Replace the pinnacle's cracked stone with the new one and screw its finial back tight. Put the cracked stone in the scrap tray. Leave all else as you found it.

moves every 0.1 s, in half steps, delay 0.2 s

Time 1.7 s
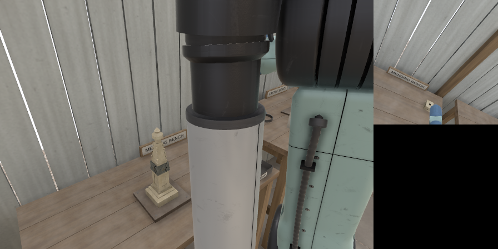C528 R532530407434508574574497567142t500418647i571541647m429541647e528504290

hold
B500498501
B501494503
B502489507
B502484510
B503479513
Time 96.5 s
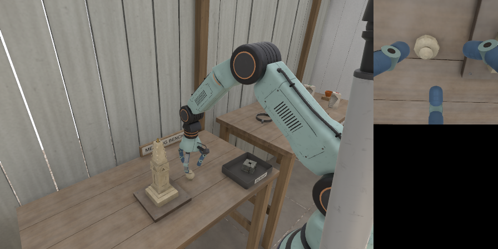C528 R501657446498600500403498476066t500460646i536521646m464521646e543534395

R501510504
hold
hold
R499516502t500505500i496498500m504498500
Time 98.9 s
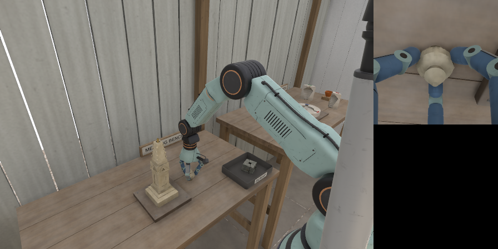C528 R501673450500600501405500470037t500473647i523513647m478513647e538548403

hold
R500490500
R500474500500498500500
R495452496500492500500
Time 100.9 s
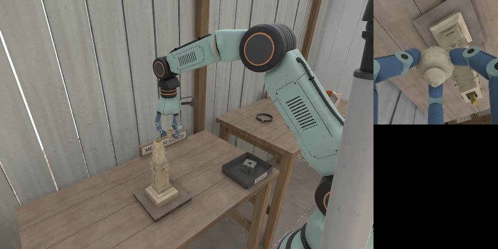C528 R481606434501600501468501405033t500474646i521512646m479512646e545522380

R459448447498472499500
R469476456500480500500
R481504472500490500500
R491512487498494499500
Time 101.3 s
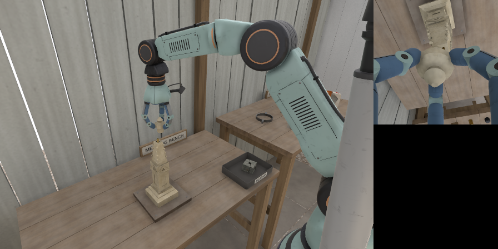C528 R472592423501600501490501400033t500474646i521512646m479512646e543520375

R497506497
R500502500499500502500
hold
hold
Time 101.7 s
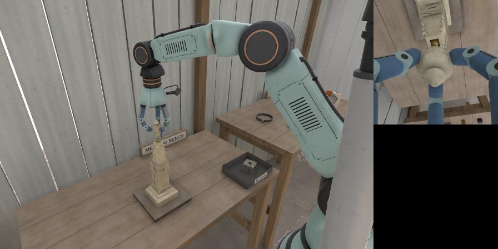C528 R470594420501600500494500400033t500474646i521512646m479512646e542520374

hold
R499502502
R500508500
R502510501
R502510501
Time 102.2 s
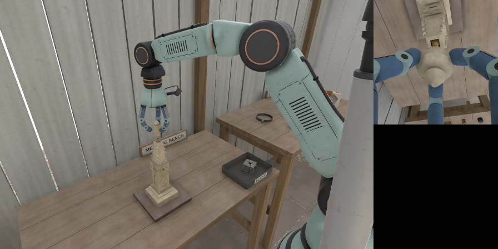C528 R470595420500600500494500400033t500474646i521512646m479512646e542520374

R502510501
R500510500
R500510500
R500512500
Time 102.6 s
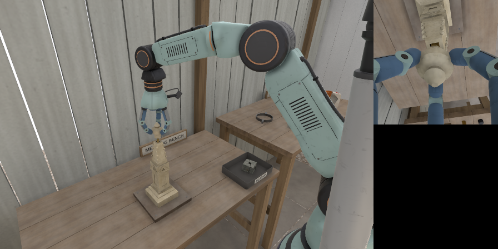C528 R471597420500600500494500400033t500474646i521512646m479512646e542520374

R500510500t500520491i475484485m524485486
R500510500
R500508500
R500508500
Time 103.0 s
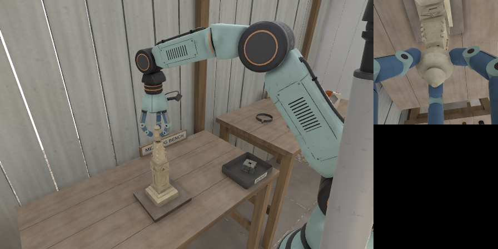C528 R471599420500600500494500400033t500474646i521512646m479512646e542520374

R500508500
R499508502
R499500502
hold
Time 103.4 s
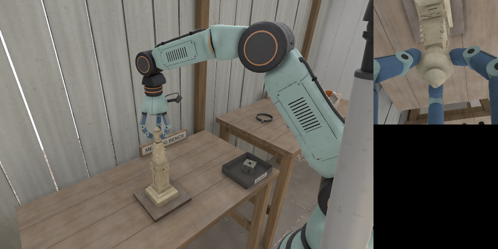C528 R471601420500600500494500400033t500475645i521512646m479512646e542521374

hold
hold
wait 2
R499500502500546500500
R499500502501594498500
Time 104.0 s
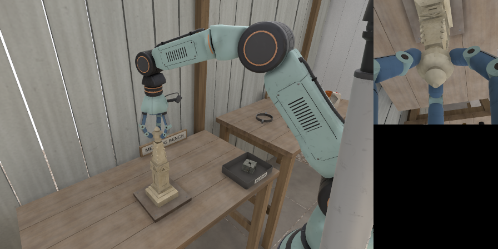C528 R471601420500600500494500400033t500475645i521513646m479512646e542521374

R499500502501610498500
R499500502502610501500
R499500502502610501500
R499500502501610498500
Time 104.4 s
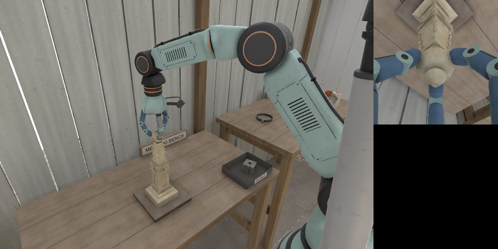C528 R470601420501600500435501424033t500475645i521512646m480512646e541521374

R499500502501610498500
R499500502502610501500
R499500502502610501500
R499500502500610500500
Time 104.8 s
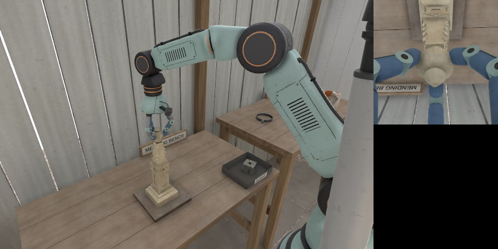C528 R470601420501600500400501498033t500474646i522512646m480512646e541521374

R499500502500610500500
R499500502502610499500
R499500502502610499500
R499500502500610500500
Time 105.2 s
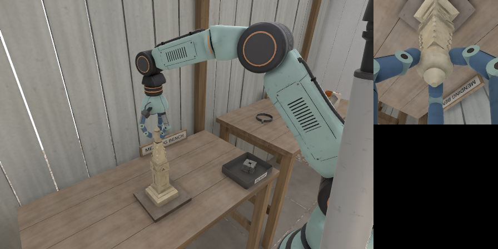C528 R471601421500600500431500572033t500474646i522511646m480512646e541521374

R499500502500608500500
R499500502502610499500
R499500502502610499500
R499500502502608499500
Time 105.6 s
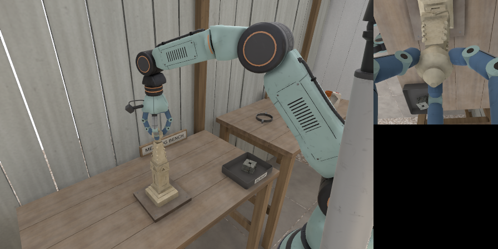C528 R471601421500600500518500598033t500474646i521511646m479511646e541521375

R499500502502612499500
R499500502502612499500
R499500502500610500500
R499500502500608500500
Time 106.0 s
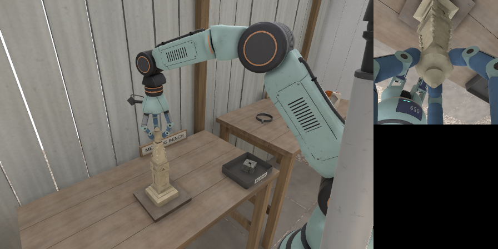C528 R471601421500600500579499561033t500474646i521512646m479511646e542521374

R499500502502610499500
R499500502502604499500t500521490i477484486
R499500502501566498500
hold
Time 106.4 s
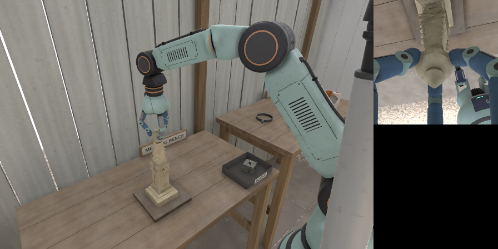C528 R471601420500600500599500484033t500474646i520512646m479511646e542521374

hold
hold
R500500500500500500500
hold
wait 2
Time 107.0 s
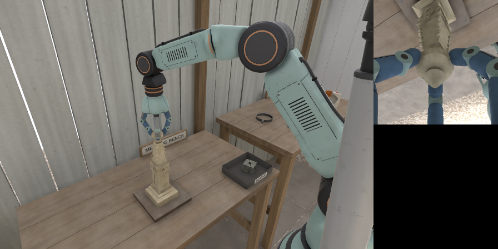C528 R471601420500600500594500465033t500474645i521512646m479512646e542521374

R500500500500500500500
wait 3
R499500502t500515494i483488491m518489491
R499500504500498500500t500504499i495496498m505497498
Rt500499500i501500500m499501500
R499502502500490500500t500497500i503501500m498501500
R499502502500452500500t500496500i503501500m498501500
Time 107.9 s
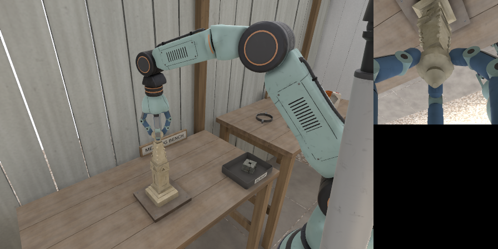C528 R471601420500600500594500466035t500474646i521513646m478512646e542521374

R499502502498412499500
R500500500498394499500t500500499
R500498500499390502500t500501500
R500498500499388502500
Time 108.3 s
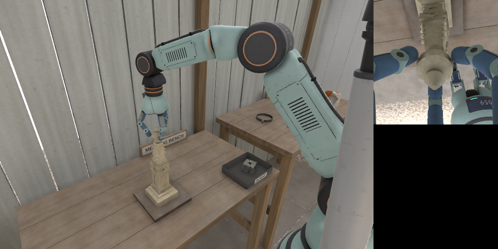C528 R471601421501600500598499520042t500470646i524514646m475514647e541521374

R500500500498390501500t500499501i503501500m498502500
R500500500498392499500
R500500500499390502500t500498501i502501500m498502500
R500500500499390502500i501501500
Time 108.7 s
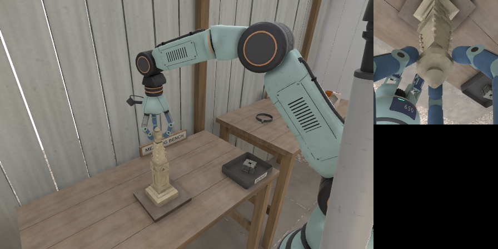C528 R471601421501600500559500581043t500470646i526515646m475514647e542521374

R500500500500390500500
R500500500498390499500
R500500500498390499500
R500500500498390501500
